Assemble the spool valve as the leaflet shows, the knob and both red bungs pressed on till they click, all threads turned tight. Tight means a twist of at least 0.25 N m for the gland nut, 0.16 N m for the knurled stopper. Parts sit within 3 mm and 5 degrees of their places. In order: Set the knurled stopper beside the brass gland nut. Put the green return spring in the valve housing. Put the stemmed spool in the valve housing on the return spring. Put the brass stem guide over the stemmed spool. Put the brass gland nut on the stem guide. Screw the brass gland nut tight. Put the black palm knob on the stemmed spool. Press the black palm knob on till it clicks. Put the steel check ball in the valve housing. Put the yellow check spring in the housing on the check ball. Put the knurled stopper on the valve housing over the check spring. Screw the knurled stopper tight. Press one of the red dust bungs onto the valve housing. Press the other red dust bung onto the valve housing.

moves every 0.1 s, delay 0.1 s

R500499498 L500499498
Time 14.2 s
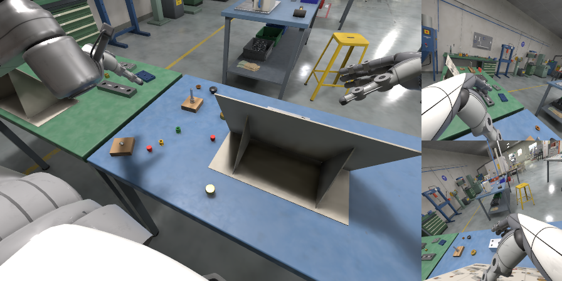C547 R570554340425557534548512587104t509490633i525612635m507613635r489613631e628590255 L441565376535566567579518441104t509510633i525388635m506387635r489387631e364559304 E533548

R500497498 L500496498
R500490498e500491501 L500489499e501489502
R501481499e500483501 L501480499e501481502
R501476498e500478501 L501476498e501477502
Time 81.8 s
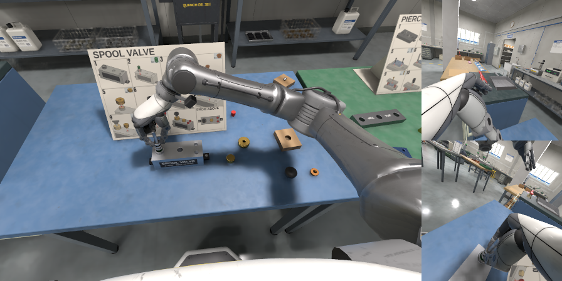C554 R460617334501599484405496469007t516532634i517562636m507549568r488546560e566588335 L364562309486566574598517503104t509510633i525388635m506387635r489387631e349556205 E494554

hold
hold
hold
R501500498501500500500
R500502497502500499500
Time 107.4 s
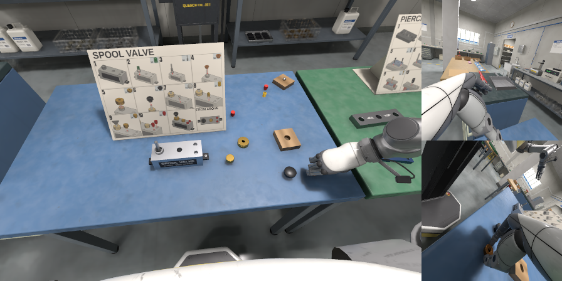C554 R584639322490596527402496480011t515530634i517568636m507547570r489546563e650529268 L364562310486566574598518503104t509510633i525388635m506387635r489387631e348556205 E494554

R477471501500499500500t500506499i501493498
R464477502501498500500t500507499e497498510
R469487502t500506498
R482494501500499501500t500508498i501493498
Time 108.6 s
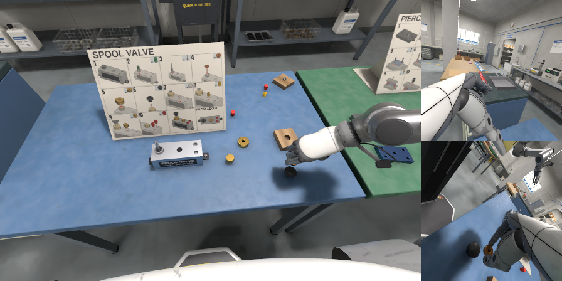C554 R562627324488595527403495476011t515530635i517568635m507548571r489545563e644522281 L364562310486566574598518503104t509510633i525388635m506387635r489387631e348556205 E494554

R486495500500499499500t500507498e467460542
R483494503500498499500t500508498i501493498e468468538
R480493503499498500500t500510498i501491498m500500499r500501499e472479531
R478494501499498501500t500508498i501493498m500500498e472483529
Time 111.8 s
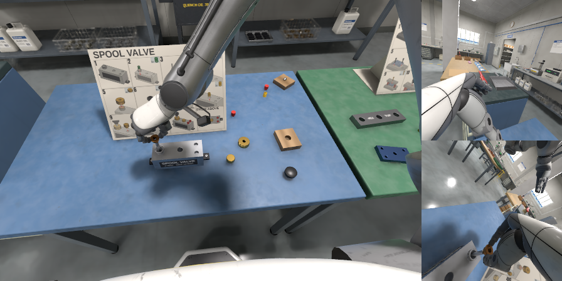C554 R460611334484596524410496456011t515530635i517568636m507548570r489546562e537490325 L364562309486566574598517503104t509510633i525388635m506387635r489387631e349556205 E494554

R502500500t500506498i501493498
R502502500499500499500t500506499m500499501r500500501
R502503499498500499500t500506499
R501503499t500507499
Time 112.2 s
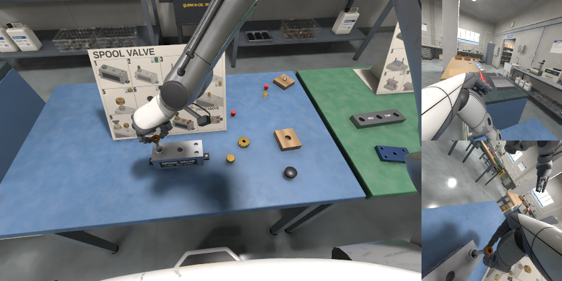C554 R461612334485596523410496456011t515530635i517568636m507547571r489546563e538492327 L364562310486566574598518503104t509510633i525388635m506387635r489387631e349556205 E494554

R501502499t500507498
R501501499t500507498
R501501499t500507498
R501500499t500507499
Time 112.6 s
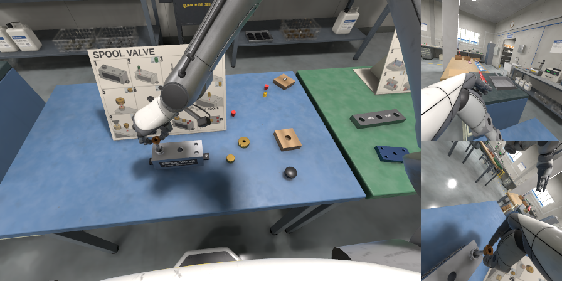C554 R460613334485596522410496456011t515530634i517568636m507547571r489546563e538492327 L364562309486566574598518503104t509510633i525388635m506387635r489387631e349556205 E494554

Rt500507499
Rt500507499
R501500499t500507498
R501504499t500507498
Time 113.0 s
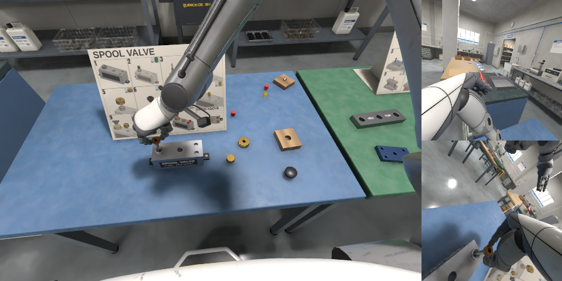C554 R460613334484596522410496456011t515530635i517568636m507547571r489546563e537492327 L364562309486566574598518503104t509510633i525388635m506387635r489387631e349556205 E494554

R500510499t500507498
R500513500t500507499
R501514500t500507499
R502511499t500507499
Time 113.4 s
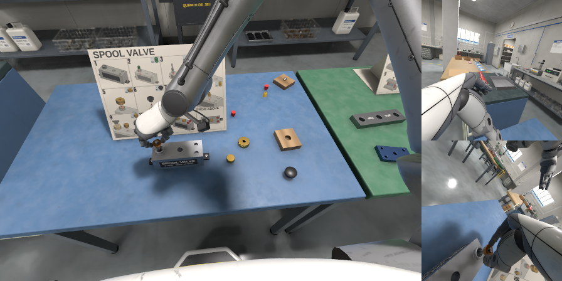C554 R460619334485596522410496456011t515530635i517568636m507547571r489546563e535496329 L364562309486566574598518503104t509510633i525388635m506387635r489387631e349556205 E494554

R502506498t500507498
R501504499t500507498
R501503499t500507498
Rt500506499
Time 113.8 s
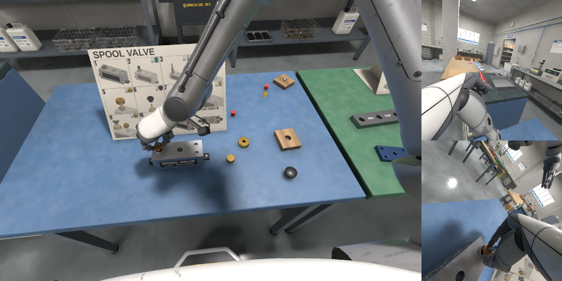C554 R460622334484596522410496456011t515530634i517568636m507547571r489546563e533498329 L364562309486566574598518503104t509510633i525388635m506387635r489387631e349556205 E494554

Rt500506499
Rt500507499
Rt500507498
R501500499t500507498
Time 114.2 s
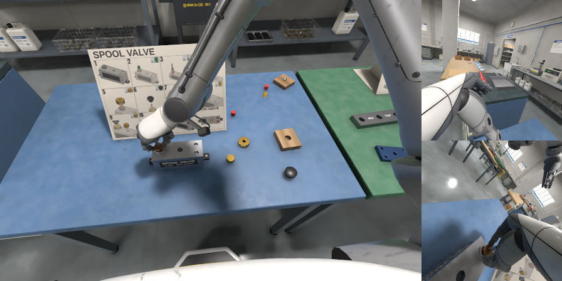C554 R460622334484596522410496456011t515530635i517568636m507547571r489546563e533498329 L364562309486566574598518503104t509510633i525388635m506387635r489387631e349556205 E494554

R501501499t500507498
R501502499500500501500t500507499
R501502499t500506499
R501502499t500507499
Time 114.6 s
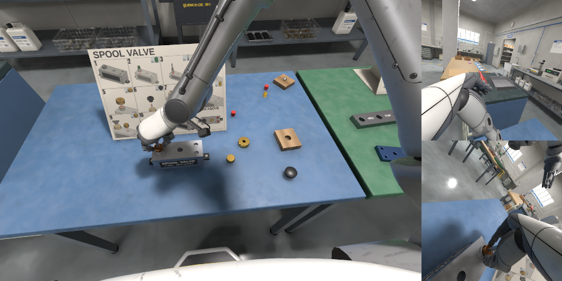C554 R460623334484596522410495456011t515530634i517568636m507547571r489546563e533499330 L364562309486566574598518503104t509510633i525388635m506387635r489387631e349556205 E494554

Rt500507498
Rt500507498
Rt500508498i501493498
Rt500507499i501494498m500501499r500500499
Rt500507499i501493498m500501500
R501500500t500509498i501492497m500500499
R500499501t500510497i501491497m500500499r500500499
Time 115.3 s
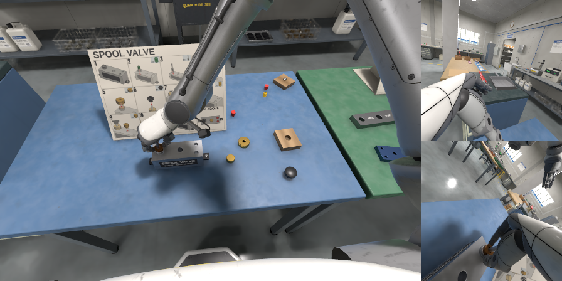C554 R460623334484596522410495456011t515530634i517568635m507548571r489546563e533499330 L364562310486566574598518503104t509510633i525388635m506387635r489387631e349556205 E494554

R500499501t500511497i501489497m500500498r500501498
R500500501t500510498i501491498
Rt500506499i501494499
Rt500507498i501493498m500500501r500499501
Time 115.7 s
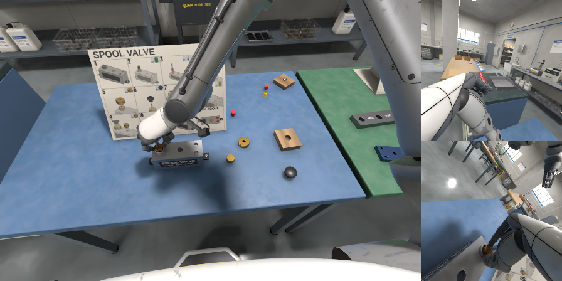C554 R460623335484596522410495456011t515530634i517568635m507548569r489547561e533500330 L364562310486566574598518503104t509510633i525388635m506387635r489387631e349556205 E494554

R501500499t500509498i501491498
R502500498t500511498i501490497m500501500r499500500
Rt500512498i501489497r500501499
Rt501513497i502487496m500500499
R501500499t501513496m500500499
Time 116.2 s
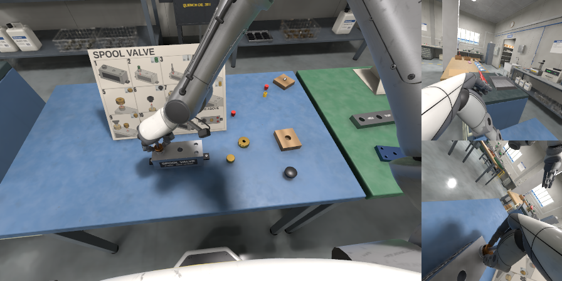C554 R460623334484596522410495456011t515531635i517567635m507549569r489547561e533499330 L364562310486566574598518503104t509510633i525388635m506387635r489387631e349556205 E494554

Rt501513496
R501500499t501513497
Rt500509498i501491497
Rt500508498
R502499498t501510497i501490497
R503499498t500506499i500494499
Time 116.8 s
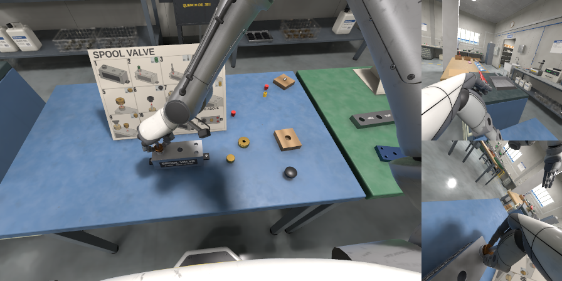C554 R460623334484596522410495456011t515530634i517567635m507549568r489547561e533499330 L364562310486566574598518503104t509510633i525388635m506387635r489387631e349556205 E494554

R503499498t500506499m500499501r500499501
R503499498t500506499m500499502r500499502
Rt500506499m500499503
hold
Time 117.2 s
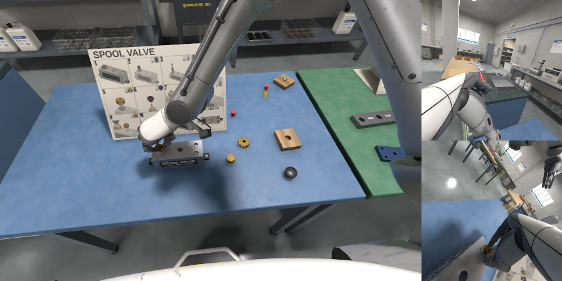C554 R461623334484596522410495456011t515531634i516569636m507548569r489546562e533499330 L364562309486566574598517503104t509510633i525388635m506387635r489387631e349556205 E494554

R501500499t500506498i502491497
R500500499t500508498i502489497m500501499
R500500500t500509498i502488497r500500499
R500499500t500508498i501490497m500501498r500501498
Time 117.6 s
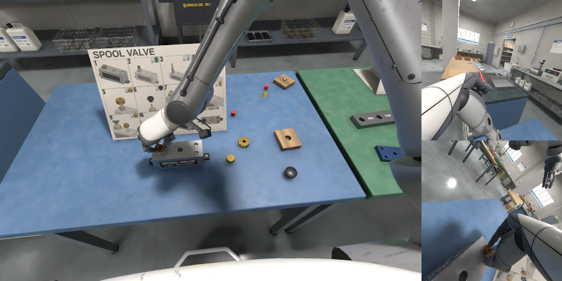C554 R460623334484596522410495456011t515531634i517568635m507548570r489546563e533499330 L364562309486566574598518503104t509510633i525388635m506387635r489387631e349556205 E494554

Rt500506499i501493498r500500499
R501499499t500506499m500500501r500500501
Rt500506498i501494498
Rt500507498
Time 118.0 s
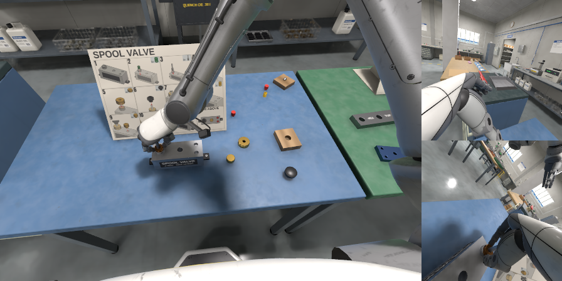C554 R460623334484596522410495456012t515530635i517568635m507548570r489546562e533499330 L364562309486566574598518503104t509510633i525388635m506387635r489387631e349556205 E494554

Rt500505499i500495499
Rt500502500i500498500
Rt500499500i501500500m500500499
Rt500499500i501500500
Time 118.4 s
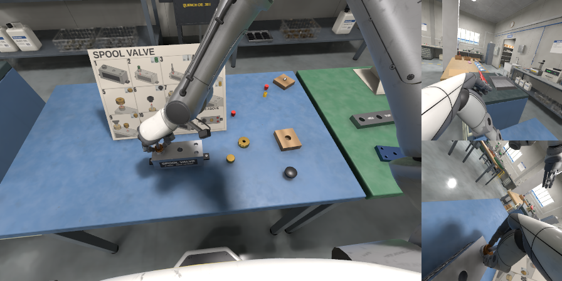C554 R460623334484596522410495456013t515529634i517569636m507548570r489546563e533499330 L364562309486566574598518503104t509510633i525388635m506387635r489387631e349556205 E494554

Rt500499500i500501500
Rt500499500
Rt499497500i499503500
Rt499494500i500507500m500500502r500499502
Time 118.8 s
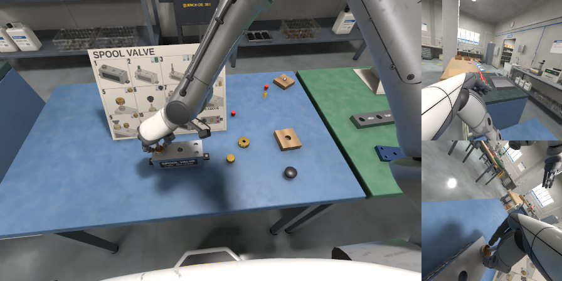C554 R460623334484596522410495456015t515528634i517570636m507548569r489546563e533499330 L364562309486566574598518503104t509510633i525388635m506387635r489387631e349556205 E494554

R501498499t499492500i500510500m500499505r500498505
R501488499t499491500i500511500m499500506r500499506
R501476499t498490500i499511500m499500506r500499505
R504466499t498490500i499511500m499500506r500499504
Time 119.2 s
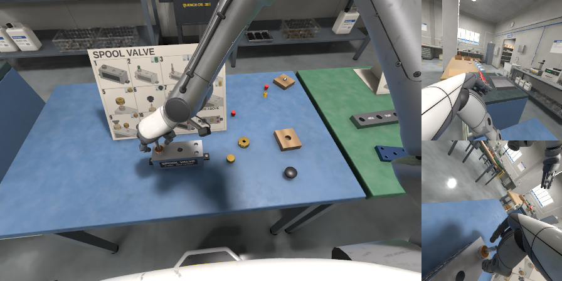C554 R460618334484596522410495456031t513518634i517583636m507548575r489544569e535496328 L364562309486566574598517503104t509510633i525388635m506387635r489387631e349556205 E494554

R507461499t499491500i500510500
R512469500m500499503
R516483501
R512493501
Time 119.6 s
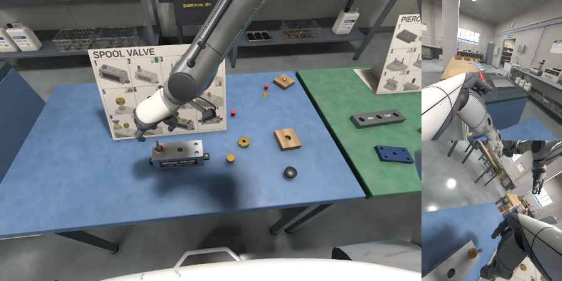C554 R465606335484596523410495456044t512509634i516592636m506547580r489543571e545488326 L364562310486566574598518503104t509510633i525388635m506387635r489387631e349556205 E494554

hold
hold
hold
hold
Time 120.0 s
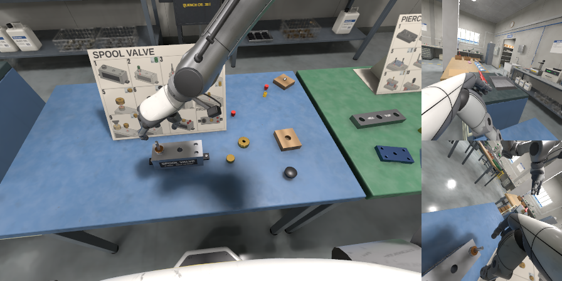C554 R466605335484596522410495456045t512509634i517592636m506547580r489543571e547488325 L364562309486566574598517503104t509510633i525388635m506387635r489387631e349556205 E494554

hold
hold
R501500497499499500500
R499502492498498500500
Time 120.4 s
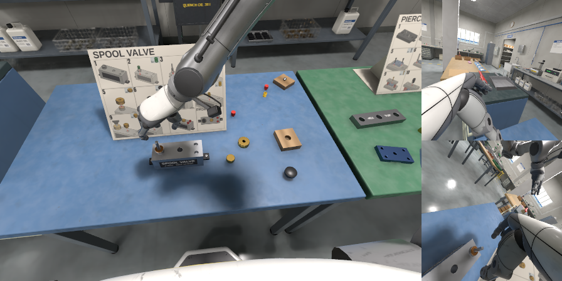C554 R466605334484596522411495456045t512509634i517592636m506547580r489543571e547488326 L364562310486566574598518503104t509510633i525388635m506387635r489387631e349556205 E494554

R497504488496497501500
R496505484494496501500
R496505481492495501500
R495505479491494502500
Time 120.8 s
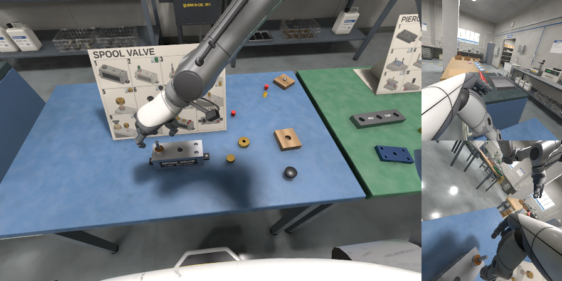C554 R463608327482598512413490451045t512509634i517592636m506547580r489543571e552496331 L364562310486566574598517503104t509510633i525388635m506387635r489387631e349556205 E494554

R496504479491494503500
R497502480491494503500
R499500483491494504500e532552519
R501498489492495504500e537560517
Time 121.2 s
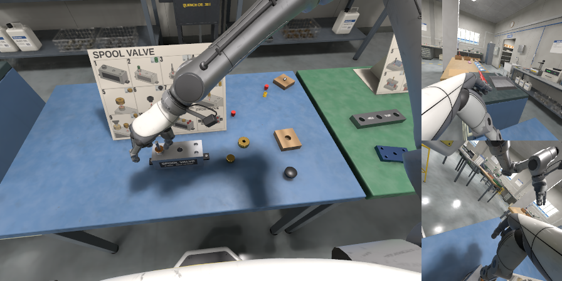C554 R461609319477597498419480445045t512509634i517593636m506547580r489543571e562513339 L364562309486566574598517503104t509510633i525388635m506387635r489387631e349556205 E494554

R505498496494496504500e538562512
R510499503495498504500e540562506
R514500510496501503500e539565501
R520502517498503502500e542564494
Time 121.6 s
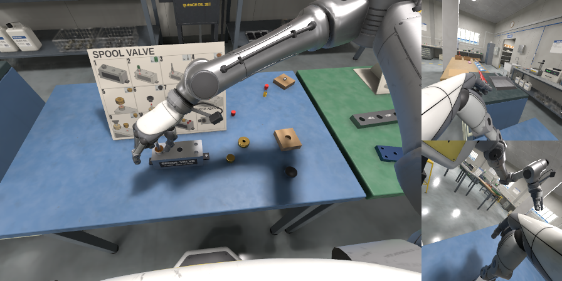C554 R465608319473596490422472445045t512509634i517593636m506547580r489543571e579539342 L364562309486566574598517503104t509510633i525388635m506387635r489387631e349556204 E494554

R526506523499505501500e542561488
R532510527500507500500e541558482
R538513530501509498500e537553478
R544517531501511495500e537547474
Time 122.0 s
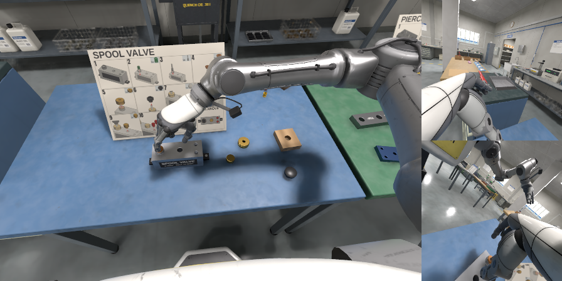C554 R478613332473596493416472453045t512509634i517593636m506547580r489543571e597564334 L364562309486566574598517503104t509510633i525388635m506387635r489387631e349556204 E494554

R549519530501512493500e535542471
R552520528501513492500e531536470
R553522524502513492500e529531469
R554521520501512491500e526526470
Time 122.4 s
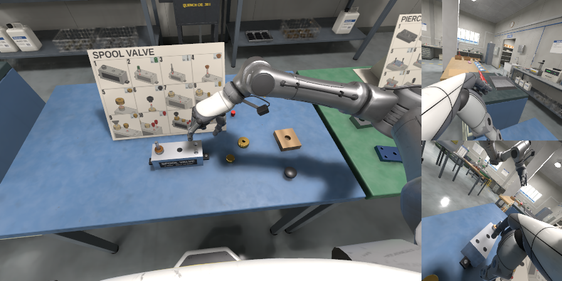C554 R501622345482598498406483470045t512509634i517593636m506547580r489543571e612580320 L364562309486566574598517503104t509510633i525388635m506387635r489387631e348556204 E494554

R551519515500511491500e522521472
R546517511500510491500e517516476
R541514508500509492500e513512480
R533511505500507493500e510509484
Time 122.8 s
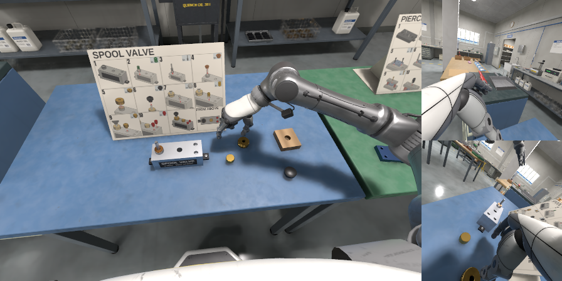C554 R523630351495600500401495486045t512509634i517593636m506547580r489543571e621588308 L364562310486566574598517503104t509510633i525388635m506387635r489387631e348556204 E494554

R523507503500504495500e506505490
R513503501501502497500e503502495
R505501500501501498500
hold
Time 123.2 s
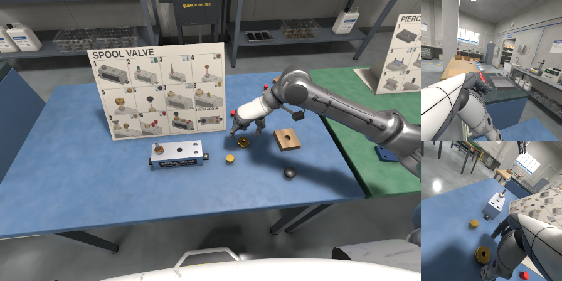C554 R530632352500600500400500491045t512509634i517593636m506547580r489543571e624590305 L364562310486566574598518503104t509510633i525388635m506387635r489387631e348556204 E494554

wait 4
R500499499
hold
R500499499
hold
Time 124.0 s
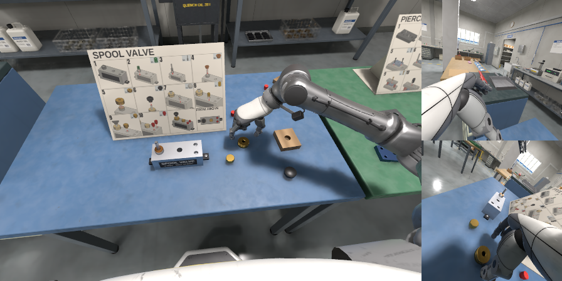C554 R529632352500600500400500491045t512509634i517593636m506547580r489543571e623590305 L364562310486566574598518503104t509510633i525388635m506387635r489387631e348556204 E494554

hold
R500509499t500497500
R500518498t500501500i500497500
R501519498i499496500
R501514499t500501500
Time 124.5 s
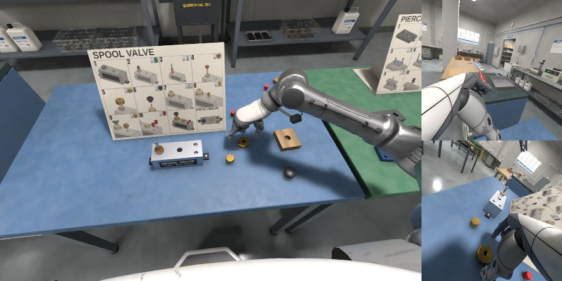C554 R529637352500600500400500491045t512508634i517591636m506547580r489543571e623593304 L364562310486566574598518503104t509510633i525388635m506387635r489387631e348556204 E494554

R501507499t500501500i500496500
R501502499t500501500i500496500
Ri500496500
Ri500495500
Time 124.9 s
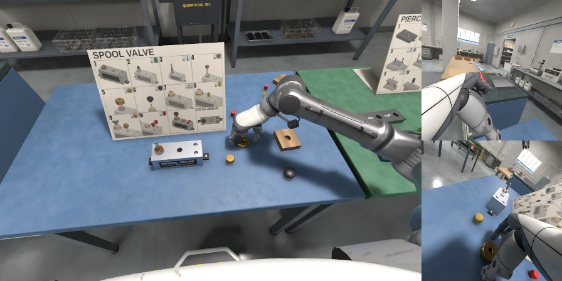C554 R529640352500600500400500491041t512509634i516586636m506547580r489543571e622594303 L364562310486566574598518503104t509510633i525388635m506387635r489387631e348556204 E494554

Rt500501500i500495500
Ri500494500
Rt500501500i500494500
Rt500501500i500494500
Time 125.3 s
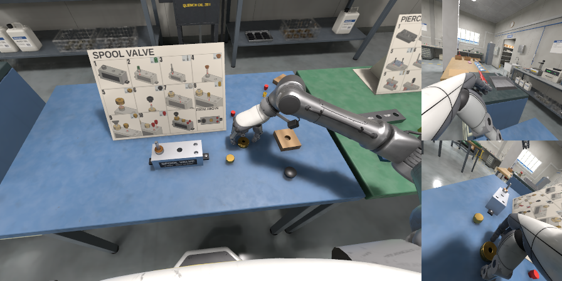C554 R529640352500600500400500491037t512510634i516580636m507547580r489543571e622594303 L364562310486566574598518503104t509510633i525388635m506387635r489387631e348556204 E494554

Rt500502500i500493500
Rt500502500i500493500
Rt500503500i500493500
Rt501504499i500498499
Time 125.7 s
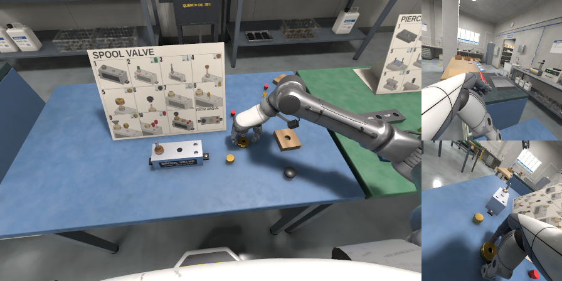C554 R529640352500600500400500491032t512512634i516573636m507547580r489543571e622594303 L364562310486566574598518503104t509510633i525388635m506387635r489387631e348556204 E494554

Rt501505499
Rt501506500
Rt501506500
Rt501505500i500501500
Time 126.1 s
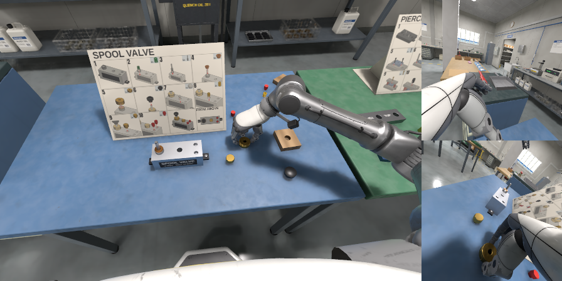C554 R529640352500600500400500491025t513518634i516572635m507547580r489543571e622594303 L364562310486566574598518503104t509510633i525388635m506387635r489387631e348556204 E494554

Rt501507499i501494499m500500499
Rt501514498i502485496m500500497r500500497
Rt501520496i503478493m500500496
Rt501520496r500500497
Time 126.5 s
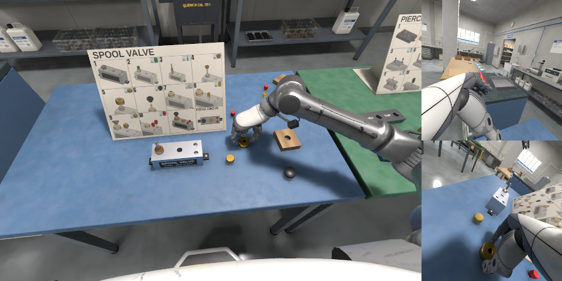C554 R529640352500600500400500491022t514520634i517571635m507547578r489543569e622594303 L364562310486566574598518503104t509510633i525388635m506387635r489387631e348556204 E494554

Rt502522495m500500497r500500497
Rt502522496i503480494m500500497r500500497
Rt502522496m500500497r500500497
Rt502522495m500500497r500501497
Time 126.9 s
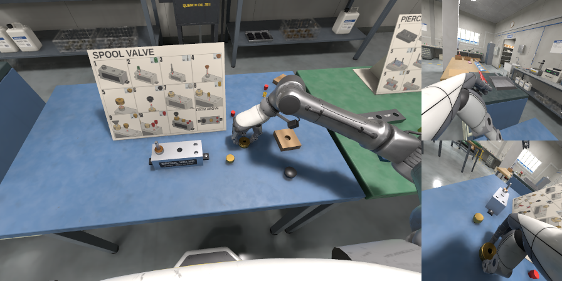C554 R529640352500600500400500491021t514521634i517570635m507547574r489543566e622594303 L364562310486566574598518503104t509510633i525388635m506387635r489387631e348556204 E494554

Rt501522495i502480493m500500497r500501497
R500497499t502522495m500500497r500501497
R498485498500499500500t502522495m500500497r500501498
R494472497500496500500t501522495m500501497
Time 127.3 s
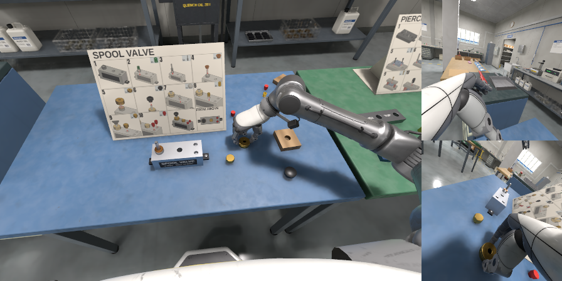C554 R529639352500600500400500490021t514521634i516570635m507547571r489544562e622592304 L364562310486566574598518503104t509510633i525388635m506387635r489387631e348556204 E494554

R483469495500490500500t502522495r500502499
R472474492499485500500t502522495
R467481490499483500500t502522495m500501499
R467485490500482500500t501522495
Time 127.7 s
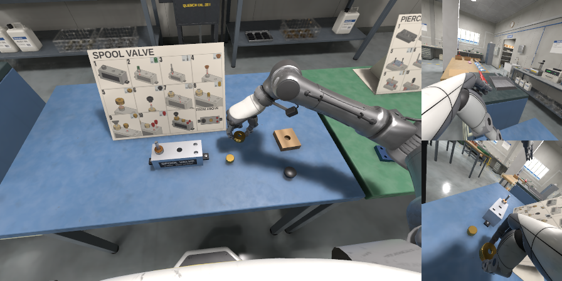C554 R522629350500600500403500477022t514521634i516570635m507548568r489546561e617589311 L364562310486566574598518503104t509510633i525388635m506387635r489387631e348556205 E494554

R468486490500482500500t501522495
R468486490500482500500t501522495
R467486490500482500500t501522495
R467486490500482500500t501522495
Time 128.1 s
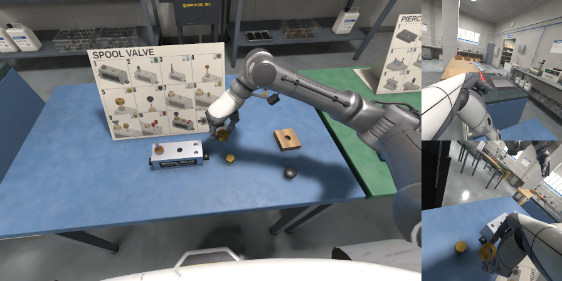C554 R505622345501600500415501448022t514521634i516570635m507549567r489547561e600586325 L364562309486566574598518503104t509510633i525388635m506387635r489387631e348556204 E494554

R468487490500483501500t501522495
R468487490500483501500t501522495
R468486490500482500500t501522495
R468486490500482500500t501522495
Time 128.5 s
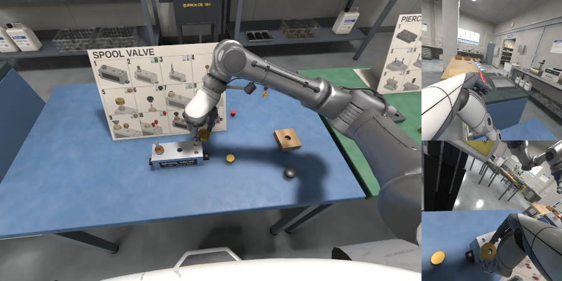C554 R492617342500600500429500429022t514521634i516570635m507549567r489547561e587584332 L364563309486566574598518503104t509510633i525388635m506387635r489387631e349556204 E494554

R468487490500483500500t501522495
R468486490500483500500t501522495
R468487490500482501500t501522495
R468488490500482501500t501522495
